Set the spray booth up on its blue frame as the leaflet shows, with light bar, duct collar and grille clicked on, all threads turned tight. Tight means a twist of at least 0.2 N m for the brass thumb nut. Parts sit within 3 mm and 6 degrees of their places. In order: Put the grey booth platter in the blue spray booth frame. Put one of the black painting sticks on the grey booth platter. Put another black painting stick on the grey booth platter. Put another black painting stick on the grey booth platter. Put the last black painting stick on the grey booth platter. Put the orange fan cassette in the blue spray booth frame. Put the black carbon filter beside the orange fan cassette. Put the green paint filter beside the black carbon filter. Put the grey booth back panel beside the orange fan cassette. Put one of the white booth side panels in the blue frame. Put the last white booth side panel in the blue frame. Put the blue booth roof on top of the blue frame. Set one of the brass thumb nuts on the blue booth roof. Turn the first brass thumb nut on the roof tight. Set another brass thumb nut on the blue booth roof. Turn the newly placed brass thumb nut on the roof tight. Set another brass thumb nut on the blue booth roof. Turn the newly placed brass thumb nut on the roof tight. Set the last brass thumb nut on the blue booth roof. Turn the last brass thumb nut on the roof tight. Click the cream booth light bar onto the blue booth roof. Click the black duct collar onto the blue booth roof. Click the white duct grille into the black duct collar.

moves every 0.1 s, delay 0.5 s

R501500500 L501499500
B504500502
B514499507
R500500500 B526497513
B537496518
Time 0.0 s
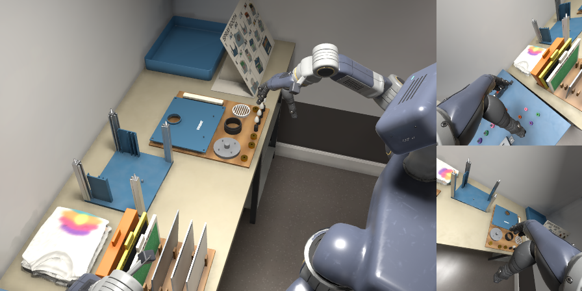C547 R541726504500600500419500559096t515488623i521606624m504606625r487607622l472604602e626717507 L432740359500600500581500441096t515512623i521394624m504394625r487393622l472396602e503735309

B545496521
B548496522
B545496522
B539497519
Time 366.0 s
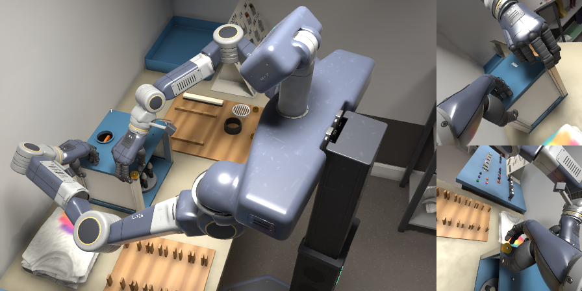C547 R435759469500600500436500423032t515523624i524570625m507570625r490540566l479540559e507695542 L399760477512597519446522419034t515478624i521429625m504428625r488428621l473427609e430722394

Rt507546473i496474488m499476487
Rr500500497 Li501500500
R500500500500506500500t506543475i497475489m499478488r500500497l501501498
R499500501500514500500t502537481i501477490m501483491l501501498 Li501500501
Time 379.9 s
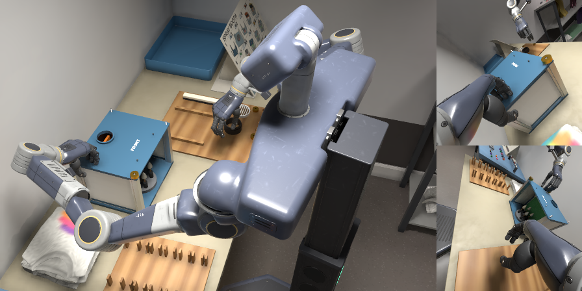C547 R509778536500600499425499434037t515521624i524573625m507573625r490540566l479539559e597700541 L399760477511597519446522419034t515478624i521429625m504429625r488428621l473427609e430722394

R519516518501492499500e493508504 Lm500498502
R510521510e492510504
R504524503500498499500e492513503
R501519499e494511502 Lm499498502
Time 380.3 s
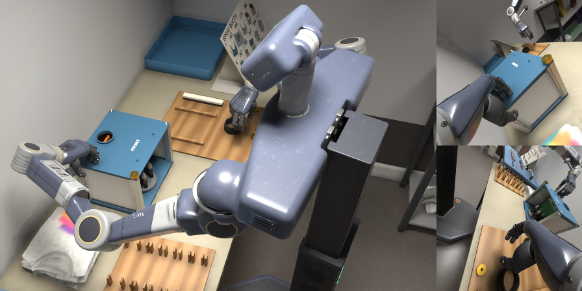C547 R525785551499600500441499420037t515521624i524573625m507573625r490540566l479539559e599705539 L399760477511598519446522419034t515478624i521429625m504429625r488428621l473427609e430722394

R500513499e496507501
R499508500501500500500
R499504499 Li501500500
R500502499 Lm500498502
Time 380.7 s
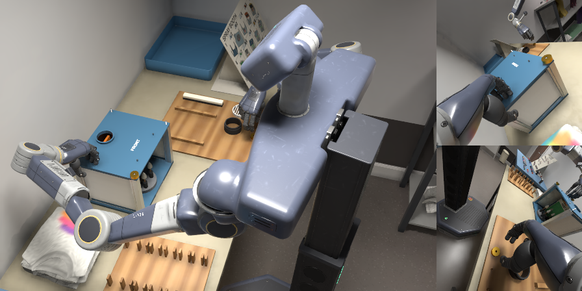C547 R531794556500600499447499415037t515521624i524573625m507573625r490540566l479539559e596710540 L399760477511598519446522419034t515478624i521429625m504429625r488428621l473427609e430722394

hold
hold
hold
hold
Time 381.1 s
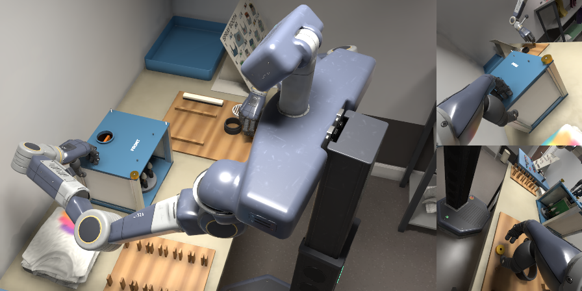C547 R531798556500600500447500415037t515521624i524573625m507573625r490540566l479539559e595712540 L400760477511598519446522419034t515478624i521429625m504429625r488428621l473427609e430722394

Lm500497502
hold
R499498498
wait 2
Li499500500
hold
R500501499
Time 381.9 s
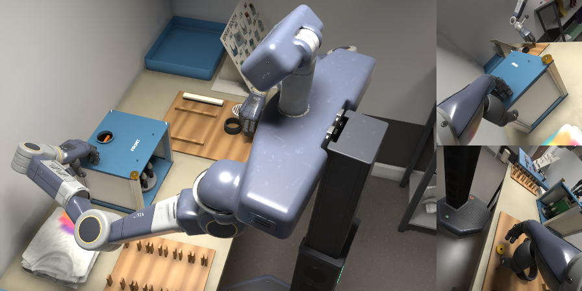C547 R530798556500600500447500415037t515521624i524573625m507573625r490540566l479539559e595712540 L399760477511598519446522419034t515478624i521428625m504429625r488428621l473427609e430722394

R500507499
R500513499 Li500501500
R500513499
R500511499
R500508499
R500505499
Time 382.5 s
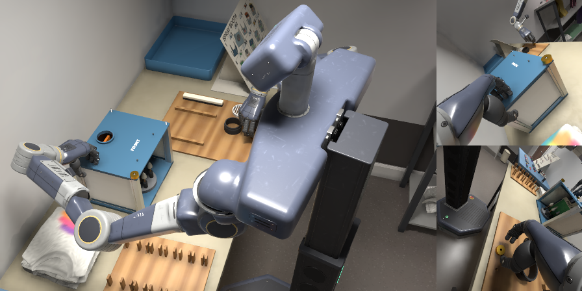C547 R530799556500600500447500415037t515521624i524573625m507573625r490540566l479539559e595713540 L399760477511598519446522419034t515478624i521428625m504429625r488428621l473427609e430722394

hold
Li501501500
hold
Lm499497503
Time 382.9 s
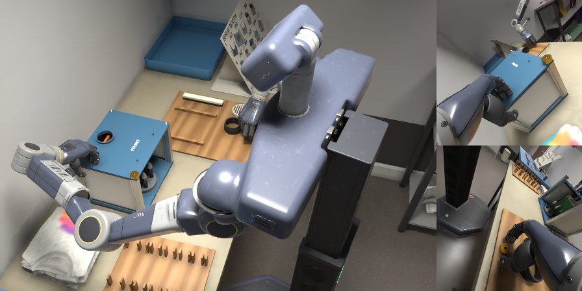C547 R530804556500600500447500415037t515521624i524573625m507573625r490540566l479539559e593716540 L399760477511598519446522419034t515478624i521428625m504429625r488428621l473427609e430722394

Rt500504500i500496500m500496500
Rt500505500
Rt500505500i500496500m500496500
Rt500504500i500496500m500496500 Li499500500m500496502
Rt500504500i500496500m500496500
Rt500504500i500496500m500496500 Li500499500
Rt500504500i500496500m500496500
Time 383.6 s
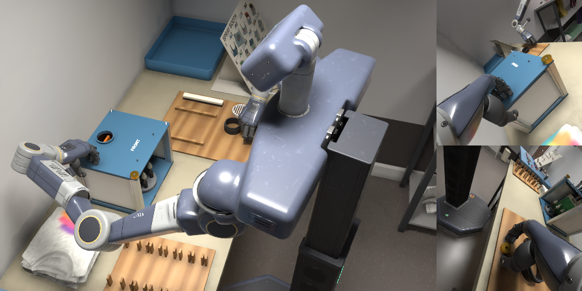C547 R531805556500600500447500415033t515523624i524571625m507571625r490540566l479539559e593717540 L400760477511598519446522419034t515478624i522429625m504429625r488428621l473427609e430722394

Rt500499500i501500500m500496500
Ri500501500m500496500
Rm500495500
Rt501503500i499498500m499500500
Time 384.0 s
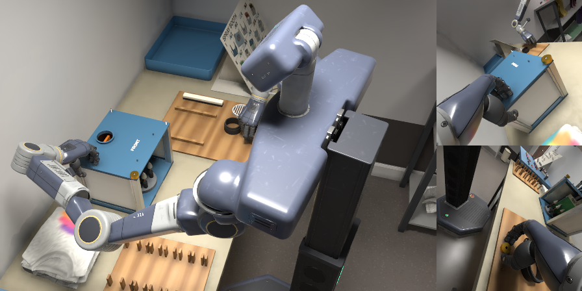C547 R531805556500600500447500415023t515528624i524566625m507566625r490540566l479539559e593717540 L399760477511598519446522419034t515478624i521429625m504429625r488428621l473427609e430722394

Rt501506499i499497499m500500499r500500498l500500499
Rr500500497l500500498
Ri500497499m500499499l500500497
Rt500504499r500501498
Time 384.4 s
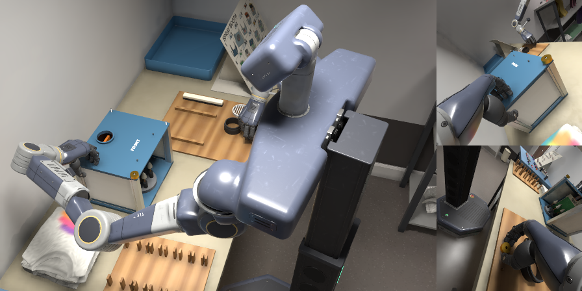C547 R530805556500600500447500415022t515527624i524566625m507562625r490540566l479539559e593717540 L399760477511598519446522419034t515478624i521428625m504428625r488428621l473427609e430722394

Rt500505499i500496500m500498500r500501498l500501498
Rr500501498l500501498
R500498499t501505499i499496499r500501497
R500492499t501506499i499495499m500498499l500501498e501493502
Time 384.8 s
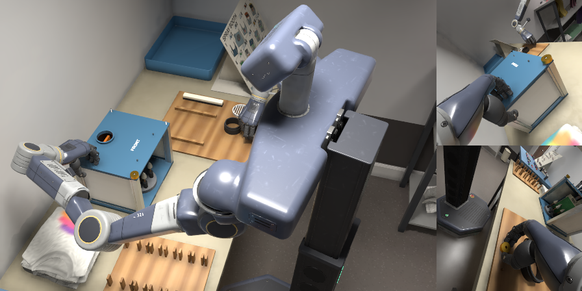C547 R531805556500600500447500415019t515529624i523565625m506561625r490540564l479539558e593717540 L399760477511598519446522419034t515478624i521428625m504428625r488428621l473427609e430722394

R500484499e503489502
R497475498e505485501
R492470497e504483502
R482471493e497486506
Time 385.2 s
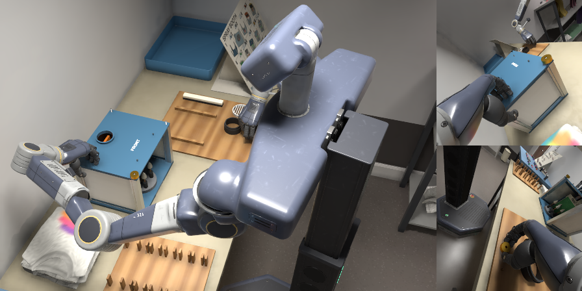C547 R530805555500600500447500415018t514530624i524565626m506561625r490541561l478540555e593717540 L399760477511598519446522419034t515478624i521428625m504428625r488428621l473427609e430722394

R471473488e491488509
R462473485e485489512
R458472484e481488514
R458472483e477488515
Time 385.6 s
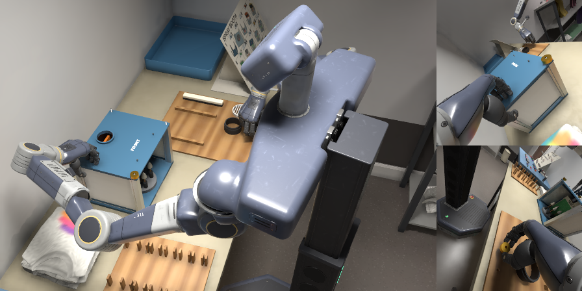C547 R530797555500600500447500415017t514530624i524564626m506560625r490542559l478541554e595710540 L399760477511598519446522419034t515478624i521428625m504429625r488428621l473427609e430722394

R458472483e476489514
R458471484e472488514
R458471484e470489513
R458471483e468488512
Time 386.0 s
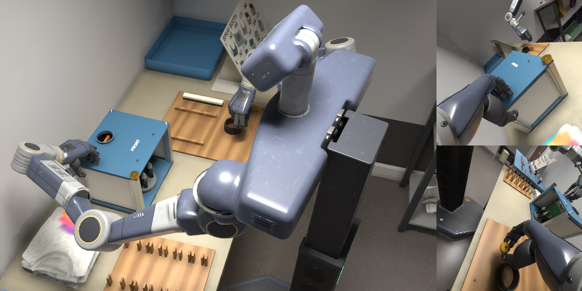C547 R516784550500600500447500415017t514530624i524564626m506560625r490542559l478541554e589705545 L399760477511598519446522419034t515478624i521428625m504429625r488428621l473427609e430722394

R458472483e466486511
R457472483
R457471484 Lm500497502
R458471484t502506499r500500499
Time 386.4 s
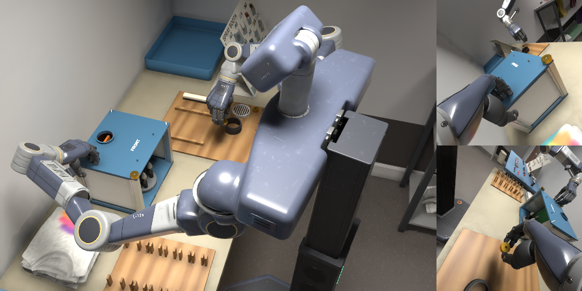C547 R497772543500600500447500415017t514530624i524564626m506560625r490542559l478541554e577699552 L399760477511598519446522419034t515478624i521428625m504428625r488428621l473427609e430722394

R459472484e462487502
R461474484e462484499 Li499501500
R465477486
R474485489
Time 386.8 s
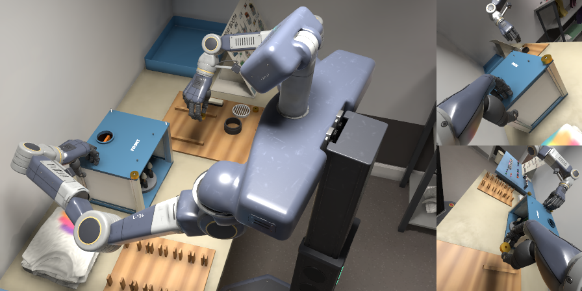C547 R478759536500600500447500415017t514530624i524564626m506560625r490542559l478541554e561693556 L399760477511598519446522419034t515478624i521428625m504428625r488428621l473427609e430722394

R483496493
R492510497t502507498 Li500501500
R497519499
R500519500i499495498l501500499e498507500
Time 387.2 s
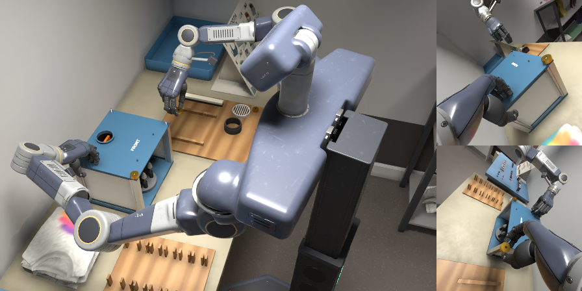C547 R460747529501600500447500415017t515530625i524564626m506560624r490542558l478541553e545687556 L399760477511597519446522419034t515478624i521429625m504428625r488428621l473427609e430722394

R500514500e498504500
R500509499
R500505499
hold
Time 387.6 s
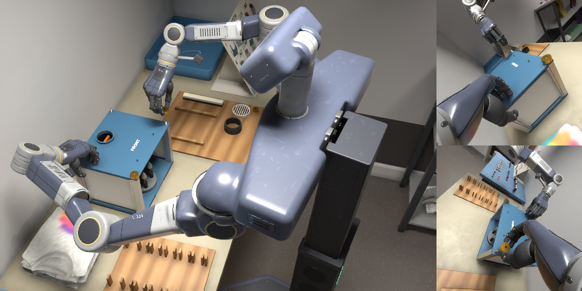C547 R453748527500600500447500415017t515530624i524565626m506560624r490542558l478541553e540690555 L399760477511597519446522419034t515478624i521428625m504428625r488428621l473427609e430722394

R501500500
Li501501500
Lm500498502
hold
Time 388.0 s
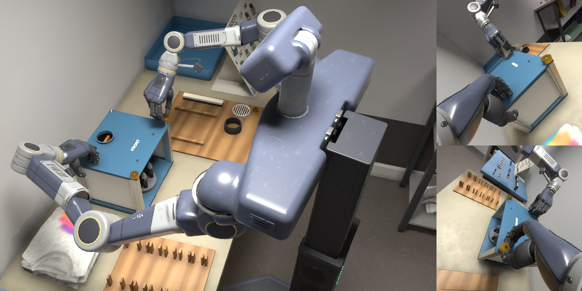C547 R453754527500600500447500415017t515530624i523565625m506560624r490541558l479541553e540692555 L399760477511598519446522419034t515478624i521429625m504428625r488428621l473427609e430722394

hold
Li500501500
hold
Rt500506499
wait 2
R500500499499500501500
R500501499
R501503500499500501500 Li499501500
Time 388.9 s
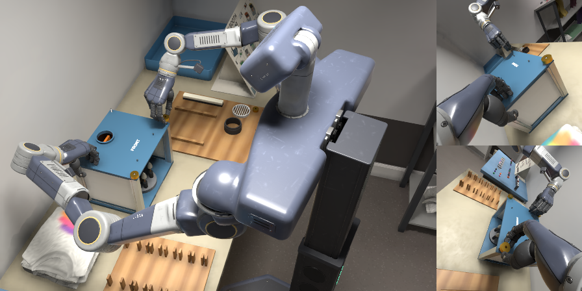C547 R453754527500600500447500415017t515530624i523565625m506560624r490541558l479541553e540692555 L399760477511597519446522419034t515478624i521429625m504429625r488428621l473427609e430722394

R500503500
R500502499 Lm499498502
hold
R501501499
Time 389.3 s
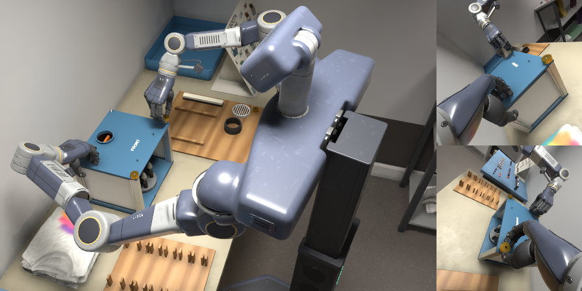C547 R453754527499600499447499415017t515530625i523564625m506560624r490541558l479541553e540692556 L399760477511597519446522419034t515478624i521429625m504429625r488428621l473427609e430722394

R501501499
R501501500
R500500501 Lm500497502
R499500501 Li501500499
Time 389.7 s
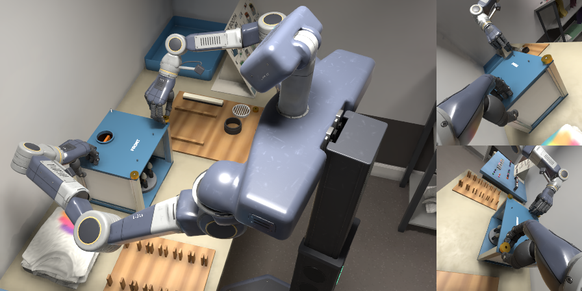C547 R453755527499600498447498415017t515530625i523564625m506560624r490541558l479541553e541693556 L399760477511598519446522419034t515478624i521429625m504429625r488428621l473427609e430722394

R498501500
R499501498 Li501500500
hold
R501500499t502506498i500496499m500499500
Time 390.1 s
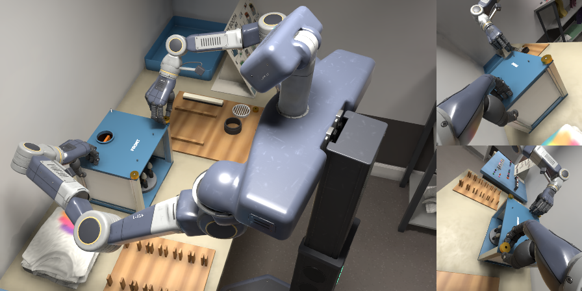C547 R454756527499600499447498415017t514530625i523564625m506560624r490541558l479541553e541694556 L400760477511597519446522419034t515478624i520429625m504429625r488428621l473427609e430722394

R502501499 Li499500500
R501501500
R500501501 Lm500498502
hold
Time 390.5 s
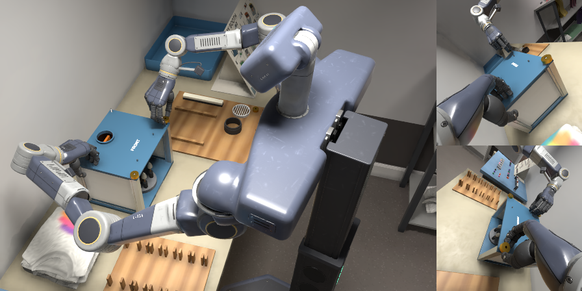C547 R453756527499600499447498415017t514530625i523564625m506560624r490541558l479541553e540694556 L399760477511598519446522419034t515478624i521429625m504428625r488428621l473427609e430722394

R500501499
R500502499
R500502499
R500502499
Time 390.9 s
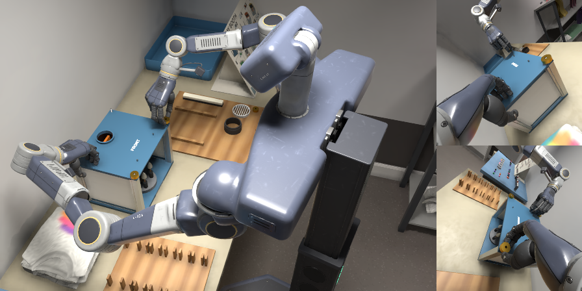C547 R453756527499600499447498415017t515530624i524564625m506560625r490541558l479541553e541694556 L399760477511598519446522419034t515478624i521429625m504428625r488428621l473427609e430722394

R500503499
hold
hold
Rt502508499i499495499m500498499r499501499
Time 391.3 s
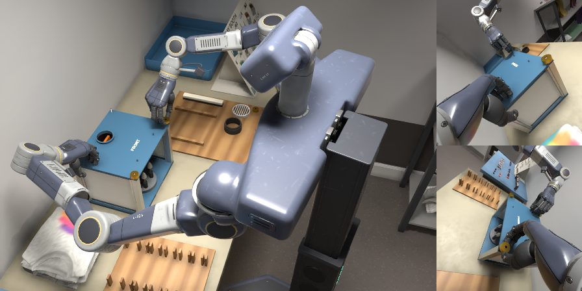C547 R453757527499600499447498415017t515530624i524565625m506560625r490541558l479541553e541695556 L399760477511598519446522419034t515478624i521429625m504428625r488428621l473427609e430722394

Ri499494499m500497499 Li501500500
Rr500501498l500501499
hold
hold
R500501500500523499500e516489502
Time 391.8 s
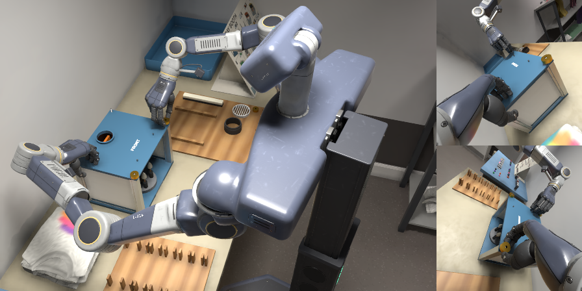C547 R453758527498600499447498415016t515530625i524564625m507559625r490542557l479541552e541695556 L399760477511598519446522419034t515478624i521429625m504428625r488428621l473427609e430722394

R500501500500541499500t502507499i499496499m500499500e526475502
R501501499499530500500t501502500i500499500
R501500498t501499500i500501500m500501500
R500500498500502500500t501498500i500503500m500503500 Li499500500
R500500499501500500500t501497500i500504500m500504500
R500499499t501496500i500505500m500505500
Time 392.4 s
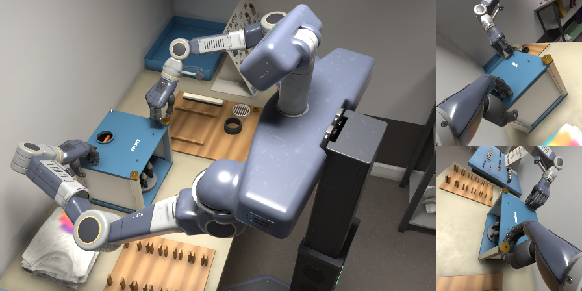C547 R453758527499600499424499435016t515530625i524563625m507559624r490543556l478542552e546690556 L399760477511598519446522419034t515478624i522429625m504429625r488428621l473427609e430721394

R500498499501500499500t501493499i500506500m500509500r500499502l500498503
Rt500496500m500508501r500498506l500499503
R500500499t500498500r500500505l500498505
R501501492r500499503l500500503e496495499
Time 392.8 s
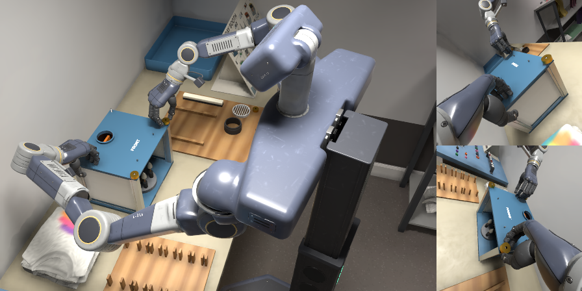C547 R453758527499600499418499443022t514527625i524566626m507562625r490543556l478542552e547688556 L399760477511598519446522419034t515478624i521429625m504429625r488428621l473427609e430722394

R501501485m500501500r500500502l500500503
R498500483r500500502l500500502
R493500484r500500502
R489500487t500503499r500500502
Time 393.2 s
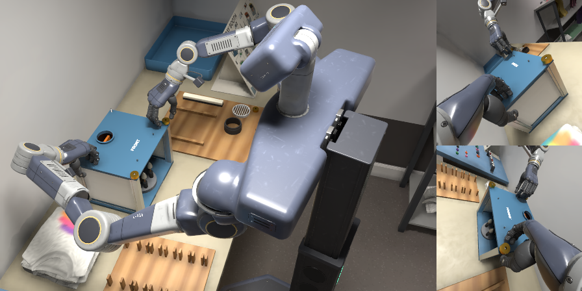C547 R453757527500600500418500443035t515521625i524572626m507571625r490541561l478540555e547687556 L399760477511598519446522419034t515478624i521429625m504428625r488428621l473427609e430722394

R486500491l501500501
R485500498t499506499r500500502
R485500504t497505499r500499501l501499501
R486500510t497503499e491504499
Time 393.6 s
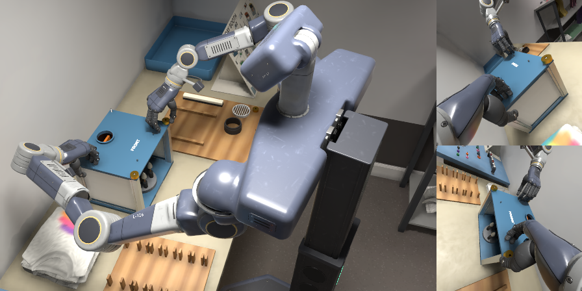C547 R452758520500600500418500443039t515517625i524572626m507572625r490541564l478540558e544684555 L399760477511598519446522419034t515478624i521429625m504429625r488428621l473427609e430722394

R491501514t495501500i500506501e493503499
R498501515t497499500i500501500
R504500514t498497501
R509499510t501497501 Li501500500
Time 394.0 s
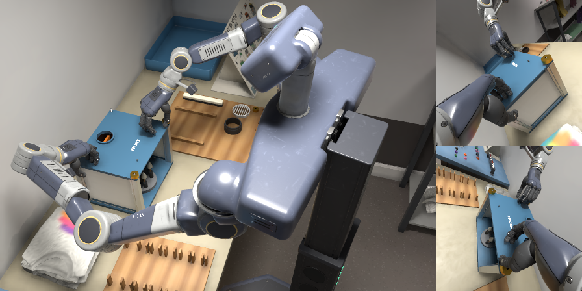C547 R447757518500600499418500443030t518524624i524567625m507572625r490541566l479540559e538685555 L399760477511598519446522419034t515478624i521429625m504428625r488428621l473427609e430722394

R512500507
R514500501
R515500496t503497500
R513500490t505497500
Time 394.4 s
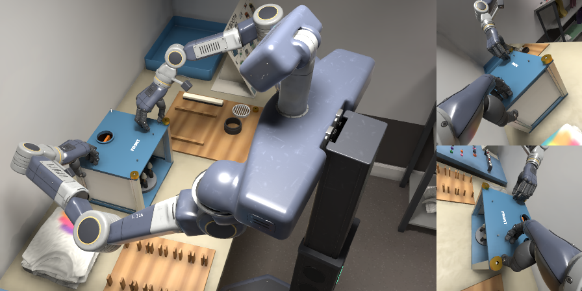C547 R445758525500600500418500443031t513525624i524572625m507572625r490540566l479539560e538687555 L399760477511597519446522419034t515478624i521429625m504428625r488428621l473427609e430722394

R508500486t506499500e501492499
R500500483t506502500
R492499482t503504500 Lm500498503
R486500488t501505500
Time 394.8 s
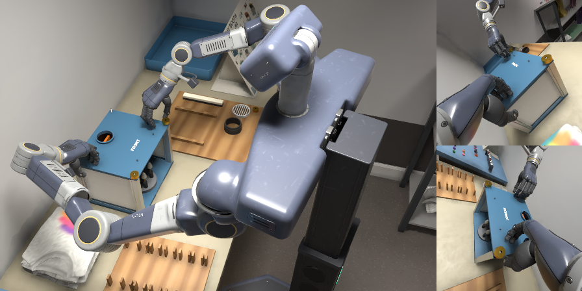C547 R450758526500600500418500443035t511522624i524572625m507572625r490540566l479539560e544687556 L399760477511598519446522419034t515478624i522429625m504429625r488428621l473427609e430722394

R482500496t499506500
R484500506t497504499 Lm500498502
R487501514t495503499
R496501517t494499500e501506501
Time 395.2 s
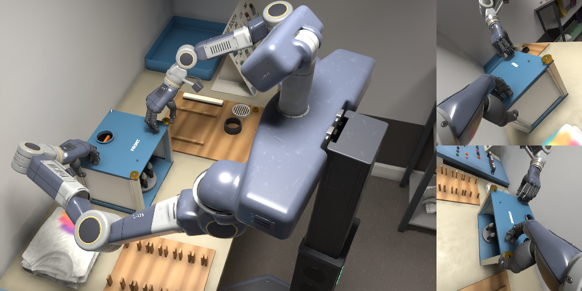C547 R451758520500600500418500443039t519518625i524572625m507572625r490540566l479539560e543684555 L399760477511598519446522419034t515478624i522429625m504429625r488428621l473427609e430722394

R506500518t494496500e509502502
R515500512t496495501
R519501504t498493501 Lm499499501
R518501494t501491501
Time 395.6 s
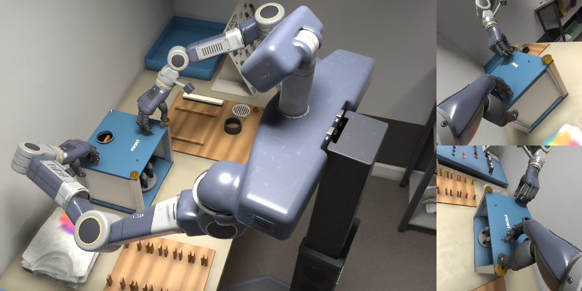C547 R445758521500600500418500443030t520527624i524572625m507572625r490540566l479539560e537687555 L399760477511597519446522419034t515478624i522429625m504428626r488428621l473427609e430722394

R514501487t504493501
R508500488t507496501
Rt508501501 Li499500500m500497502
R500500498t505503500
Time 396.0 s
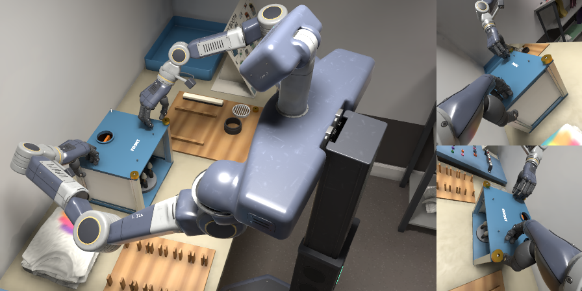C547 R449758526500600500418500443030t510526623i524572625m507572625r490540566l479539560e543687555 L399760477511597519446522419034t515478624i522429625m504428626r488428621l473427609e430722394

Rt503504500
hold
Rt500505500
R498500495 Li500500501
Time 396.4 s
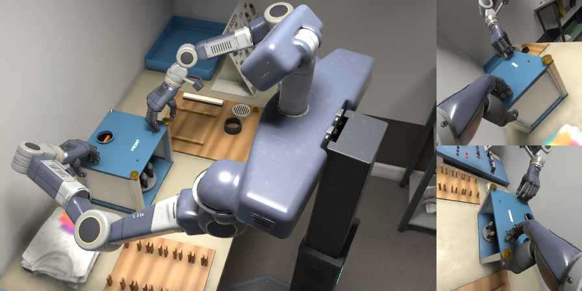C547 R453758523500600500418500443039t515517625i524572625m507572625r490540566l479539560e545686556 L400760477511598519446522419034t515478624i521429625m504429625r488428621l473427609e430722394

R494500488t499505499e489495498
R489500486t499506499
R483500491t499508499
R481500500t497508499
R484500510t495506499 Li501500500
